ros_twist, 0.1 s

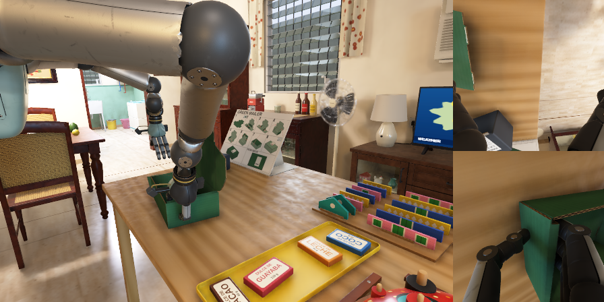R 437 -90 42, 7 43 -90, 13 89 43, 4, tips 0 -6 143, 23 16 146, 0 16 146, -23 15 146. L 570 425 106, 0 10 -100, 9 99 10, 126, tips 0 102 125, 23 -102 129, 0 -102 129, -23 -103 129. Base. Camera 151 -751 411, 55 80 -25, 82 -58 -4

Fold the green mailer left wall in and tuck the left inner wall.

right_twist: {linear: {x: 0.000, y: 0.000, z: 0.000}, angular: {x: 0.00, y: 0.00, z: 0.00}}
right_gripper: {position: 0.000}
right_thumb: {thumb_x: 0.000, thumb_y: 0.000, thumb_z: 0.000}
right_index: {index_x: 0.000, index_y: 0.000, index_z: 0.000}
right_middle: {middle_x: 0.000, middle_y: 0.000, middle_z: 0.000}
right_ring: {ring_x: 0.000, ring_y: 0.000, ring_z: 0.000}
left_twist: {linear: {x: -0.012, y: 0.038, z: -0.139}, angular: {x: 0.23, y: -0.07, z: -0.26}}
left_gripper: {position: 0.126}
left_thumb: {thumb_x: 0.000, thumb_y: 0.000, thumb_z: 0.000}
left_index: {index_x: 0.000, index_y: 0.000, index_z: 0.000}
left_middle: {middle_x: 0.000, middle_y: 0.000, middle_z: 0.000}
left_ring: {ring_x: 0.000, ring_y: 0.000, ring_z: 0.000}
cmd_vel: {linear: {x: 0.000, y: 0.000}, angular: {z: 0.00}}
